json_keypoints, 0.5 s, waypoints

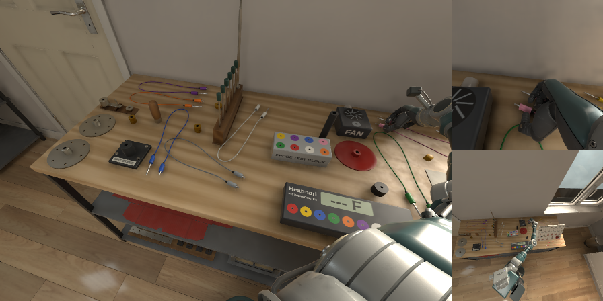R 312 -836 9, 37 17 -92, 41 -91 0, 10, tips 18 29 107, 18 65 108, 6 44 74, -10 40 66, -22 39 60. Base. Camera 118 -46 529, 57 -33 -76, -51 -86 0
{"arm": {"points": [268.2, -855.7, 119.2, 305.9, -821.9, 9.3, 318.4, -849.6, 9.3], "thumb": [17.7, 28.7, 106.6], "index": [17.5, 64.8, 107.8], "middle": [6.4, 43.6, 74.2], "ring": [-9.8, 40.2, 65.7], "little": [-21.6, 39.0, 59.6]}, "base": [0.0, 0.0, 0.000]}

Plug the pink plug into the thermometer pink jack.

{"arm": {"points": [267.6, -855.8, 105.1, 305.4, -822.0, -4.7, 317.8, -849.7, -4.7], "thumb": [17.5, 28.0, 106.0], "index": [17.4, 64.9, 107.9], "middle": [6.6, 43.6, 74.8], "ring": [-9.8, 40.9, 65.7], "little": [-21.0, 39.0, 60.3]}, "base": [-0.1, 0.1, 0.000]}
